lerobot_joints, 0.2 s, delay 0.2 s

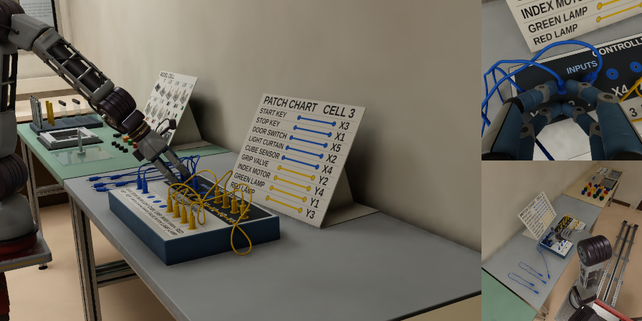R joints 38 5 129 49 18 24, 758 -266 80, 57 -15 -81, -25 -97 0, 8, tips 18 -12 147, 18 12 146, -18 6 145, -18 -6 145. Torso joints 195. Base. Camera 219 -1824 510, 41 88 -23, 90 -43 -6
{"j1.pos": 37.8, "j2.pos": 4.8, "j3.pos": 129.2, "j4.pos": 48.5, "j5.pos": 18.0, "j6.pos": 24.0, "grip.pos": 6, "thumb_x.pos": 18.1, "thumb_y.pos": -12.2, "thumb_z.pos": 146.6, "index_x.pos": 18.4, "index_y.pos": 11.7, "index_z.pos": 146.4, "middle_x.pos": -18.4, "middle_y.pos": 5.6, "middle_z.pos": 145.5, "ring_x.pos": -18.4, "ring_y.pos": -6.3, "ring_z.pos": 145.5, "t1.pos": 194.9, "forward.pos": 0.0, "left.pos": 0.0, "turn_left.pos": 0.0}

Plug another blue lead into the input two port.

{"j1.pos": 36.6, "j2.pos": 5.5, "j3.pos": 125.6, "j4.pos": 31.3, "j5.pos": 22.2, "j6.pos": 41.7, "grip.pos": 8, "thumb_x.pos": 18.1, "thumb_y.pos": -14.3, "thumb_z.pos": 146.6, "index_x.pos": 18.4, "index_y.pos": 13.7, "index_z.pos": 146.3, "middle_x.pos": -18.4, "middle_y.pos": 13.7, "middle_z.pos": 146.5, "ring_x.pos": -18.4, "ring_y.pos": -14.2, "ring_z.pos": 146.4, "t1.pos": 194.8, "forward.pos": 0.0, "left.pos": 0.0, "turn_left.pos": 0.0}
